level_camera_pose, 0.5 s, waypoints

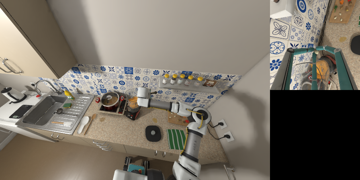R 143 720 590, 30 79 53, -38 61 -69, 11, tips 0 -10 197, 12 4 198, -12 4 198. Base. Camera 2033, 0 73 68, 100 0 0
R536680397530579553462561431011t500500500i500500500m500500500 B500500500

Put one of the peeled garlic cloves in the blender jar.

R502677411521583551468556423000i493499498m507499498
